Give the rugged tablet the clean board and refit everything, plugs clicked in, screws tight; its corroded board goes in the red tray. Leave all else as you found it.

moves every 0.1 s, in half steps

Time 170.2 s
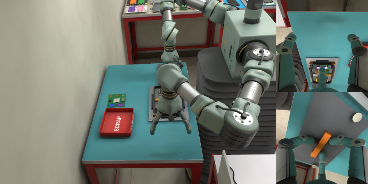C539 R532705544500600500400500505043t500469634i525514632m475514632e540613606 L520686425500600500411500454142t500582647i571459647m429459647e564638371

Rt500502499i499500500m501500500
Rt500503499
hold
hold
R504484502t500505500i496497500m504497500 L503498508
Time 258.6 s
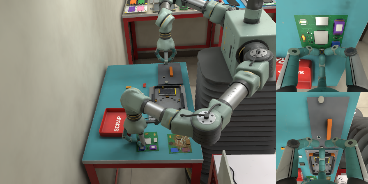C539 R526685541500600500584500446017t500484633i514509633m486509632e541616609 L485708423500600500551500414009t500516632i512491633m493496629e545649385

L502502501t500499499i499502499
L502500501t500501500i501500500m499500500
L502494501t500503500i502499499m498499500
Lt500504500i503498500m497498500
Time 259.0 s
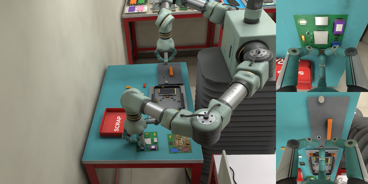C539 R526685541500600500584500446017t500484633i514509633m486509632e541616609 L485708423500600500551500414011t500516632i513491633m493496629e545650385

Lt500505500i503498500m496498500
Lt500502500m494496501
Li502500500m494496502
hold
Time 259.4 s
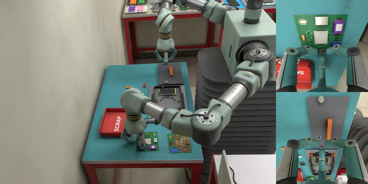C539 R526685541500600500584500446017t500484633i514509633m486509632e541616609 L485708423500600500551500414019t500520632i516489633m488493629e545649385

hold
Lm498499502
L503490504t500507501i507497500m492495502
L503478504m492495502
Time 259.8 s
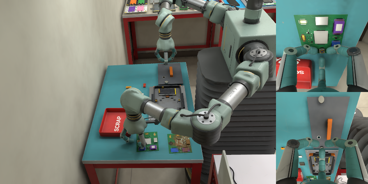C539 R526685541500600500584500446017t500484633i514509633m486509632e541616609 L485708423500600500551500414025t500522632i518489633m483490632e545649385

L505462503500508500500i506497500
L511442501500522500500m497498500
L519436503500544500500
L528444503500570500500
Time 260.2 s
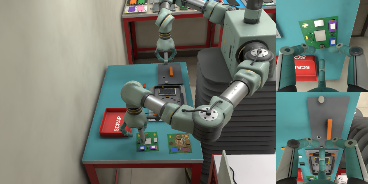C539 R526685541500600500584500446017t500484633i514509633m486509632e541616609 L487699423500600500536500407038t500527633i524486633m477486632e546645384

L536462505498590499500
L540480505498600499500
L540490505500602500500
L540496505500602500500
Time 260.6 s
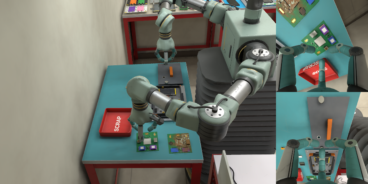C539 R526685541500600500584500446017t500484633i514509633m486509632e541616609 L493696424500600500479500402039t500527633i524486633m477486632e549640381

L539498507500604500500
L539498507500604500500
L539498507500604500500
L540496505500604500500
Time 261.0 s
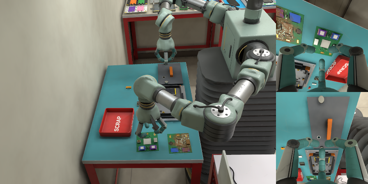C539 R526685541500600500584500446017t500484633i514509633m486509632e541616609 L499696425500600500432500427039t500527633i524486633m477486632e552638378

L540496505498602499500
L538496504500600500500
L536500505500590500500
L529504504500572500500
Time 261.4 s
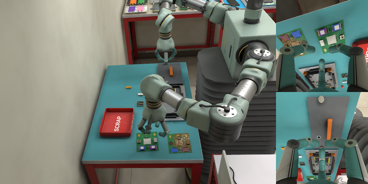C539 R526685541500600500584500446017t500484633i514509633m486509632e541616609 L506696425500600500402500483039t500527633i524486633m477486632e556637376

L521506504500550500500
hold
hold
hold
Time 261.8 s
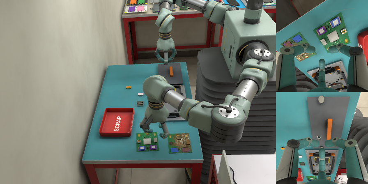C539 R526685541500600500584500446017t500484633i514509633m486509632e541616609 L507697425500600500400500499039t500527633i524486633m477486632e557636375

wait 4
L499514497
L496530494
L497540489
L497538489
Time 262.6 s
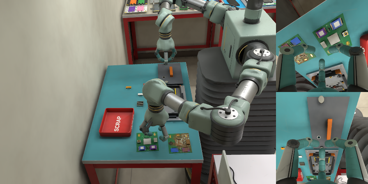C539 R526685541500600500584500446017t500484633i514509633m486509632e541616609 L507700425500600500400500499039t500527633i524486633m477486632e557638375

L499534493
L499528497
L500520500
L502510501
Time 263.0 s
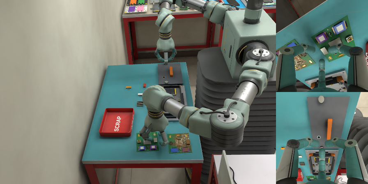C539 R526685541500600500584500446017t500484633i514509633m486509632e541616609 L506707423500600500400500499039t500527633i524486633m477486632e557641375

L502504501
hold
hold
hold
L503504504t500493500i495502500m504503500
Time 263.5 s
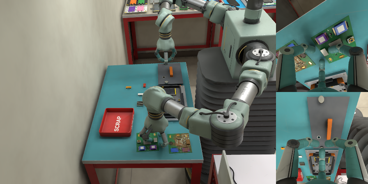C539 R526685541500600500584500446017t500484633i514509633m486509632e541616609 L506708423500600500400500499039t500527633i524486633m477486632e557641375

L503508504
L504508502i496503500m504503500
L502504501t500501500i496503500m504502500
Lt500503500i496503500m504502500
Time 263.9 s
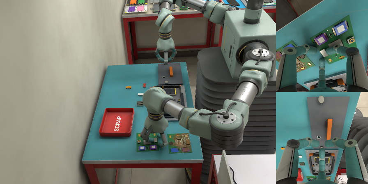C539 R526685541500600500584500446017t500484633i514509633m486509632e541616609 L506709423500600500400500499027t500521632i519489633m481489632e557642375

Li495502500m504502500
Li496502500m504502500
Li496502500m504502500
Li496502500m504502500
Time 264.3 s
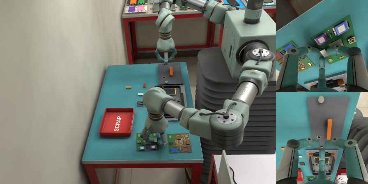C539 R526685541500600500584500446017t500484633i514509633m486509632e541616609 L506709423500600500400500499020t500522631i514492632m486492632e557642375

Li496502500m504502500
Li496502500m504502500
Lt500499501i499501499m501501499
Lt500495499i495503496m505503496
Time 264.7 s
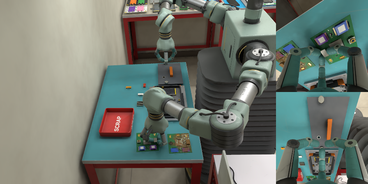C539 R526685541500600500584500446017t500484633i514509633m486509632e541616609 L506709423500600500400500499014t500521631i510494632m490494632e557642375

Lt500491497i490506492m510506492
Lt500491496i489507491m511507491
Lt500490496i491508493m509508493
Li490508492
Lt500490495
L504496502
L504488502
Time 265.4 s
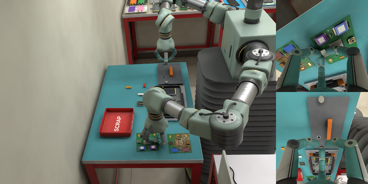C539 R526685541500600500584500446017t500484633i514509633m486509632e541616609 L506709423500600500400500499010t500519631i507494631m493494631e557642375

L504466505
L506436510
L519416534
L539410569500502500500e474456520
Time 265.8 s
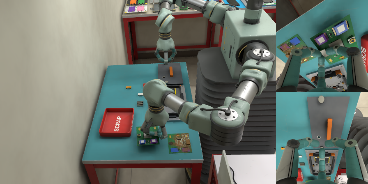C539 R526685541500600500584500446017t500484633i514509633m486509632e541616609 L508699426500600500400500499010t500519632i507494631m492494631e557639375

L556426605500504500500e456466534
L568450627498506499500e442474544
L575474639500508500500e426494561
L578490641500508500500e417504574
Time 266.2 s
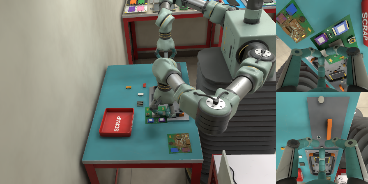C539 R526685541500600500584500446017t500484633i514509633m486509632e541616609 L519691448500600500400500502010t500519632i507494631m492494631e548634382

L577498640501506498500t500489494m508509493e410510593
L576506637501506498500
L563520618
L546540582
